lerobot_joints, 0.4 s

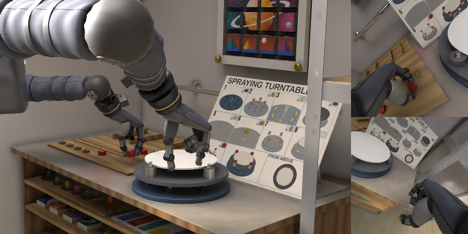R joints 95 69 -115 136 -140 57 -111, 429 -215 151, 0 0 -100, 97 25 0, 36, tips 15 12 124, 15 81 125, 6 43 75, -10 40 66, -22 39 59. L joints 12 53 -34 123 17 -80 68, 457 291 50, -1 -1 -100, -94 -34 1, 19, tips 15 -29 124, 24 -63 125, 6 -63 125, -10 -40 62, -21 -40 55. Torso joints 710. Base. Camera 5 -1280 461, 35 92 -18, 94 -35 1
{"right_j1.pos": 94.8, "right_j2.pos": 68.8, "right_j3.pos": -115.0, "right_j4.pos": 136.1, "right_j5.pos": -139.5, "right_j6.pos": 56.8, "right_j7.pos": -110.6, "right_grip.pos": 37, "right_thumb_x.pos": 15.1, "right_thumb_y.pos": 11.8, "right_thumb_z.pos": 124.2, "right_index_x.pos": 15.3, "right_index_y.pos": 81.4, "right_index_z.pos": 125.3, "right_middle_x.pos": 6.2, "right_middle_y.pos": 43.4, "right_middle_z.pos": 74.7, "right_ring_x.pos": -9.8, "right_ring_y.pos": 39.9, "right_ring_z.pos": 66.4, "right_little_x.pos": -21.6, "right_little_y.pos": 39.2, "right_little_z.pos": 59.3, "left_j1.pos": 11.9, "left_j2.pos": 53.4, "left_j3.pos": -34.3, "left_j4.pos": 122.8, "left_j5.pos": 16.7, "left_j6.pos": -79.9, "left_j7.pos": 67.6, "left_grip.pos": 20, "left_thumb_x.pos": 15.3, "left_thumb_y.pos": -29.2, "left_thumb_z.pos": 124.2, "left_index_x.pos": 23.8, "left_index_y.pos": -63.3, "left_index_z.pos": 125.5, "left_middle_x.pos": 6.4, "left_middle_y.pos": -62.9, "left_middle_z.pos": 125.1, "left_ring_x.pos": -9.6, "left_ring_y.pos": -40.1, "left_ring_z.pos": 61.5, "left_little_x.pos": -20.8, "left_little_y.pos": -39.8, "left_little_z.pos": 55.0, "t1.pos": 709.6, "forward.pos": 0.0, "left.pos": 0.0, "turn_left.pos": 0.0}

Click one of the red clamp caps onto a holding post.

{"right_j1.pos": 94.8, "right_j2.pos": 68.8, "right_j3.pos": -115.0, "right_j4.pos": 136.0, "right_j5.pos": -139.5, "right_j6.pos": 56.7, "right_j7.pos": -110.7, "right_grip.pos": 37, "right_thumb_x.pos": 15.2, "right_thumb_y.pos": 12.2, "right_thumb_z.pos": 124.2, "right_index_x.pos": 15.3, "right_index_y.pos": 81.6, "right_index_z.pos": 125.3, "right_middle_x.pos": 6.2, "right_middle_y.pos": 43.4, "right_middle_z.pos": 74.8, "right_ring_x.pos": -9.8, "right_ring_y.pos": 39.9, "right_ring_z.pos": 66.7, "right_little_x.pos": -21.5, "right_little_y.pos": 39.2, "right_little_z.pos": 59.2, "left_j1.pos": 23.1, "left_j2.pos": 45.9, "left_j3.pos": -35.8, "left_j4.pos": 126.6, "left_j5.pos": 19.2, "left_j6.pos": -95.6, "left_j7.pos": 65.3, "left_grip.pos": 4, "left_thumb_x.pos": 16.3, "left_thumb_y.pos": -40.0, "left_thumb_z.pos": 121.3, "left_index_x.pos": 22.8, "left_index_y.pos": -57.6, "left_index_z.pos": 124.1, "left_middle_x.pos": 6.4, "left_middle_y.pos": -58.8, "left_middle_z.pos": 123.2, "left_ring_x.pos": -9.5, "left_ring_y.pos": -41.0, "left_ring_z.pos": 56.9, "left_little_x.pos": -21.1, "left_little_y.pos": -40.6, "left_little_z.pos": 51.9, "t1.pos": 709.6, "forward.pos": 0.1, "left.pos": 0.0, "turn_left.pos": 0.0}
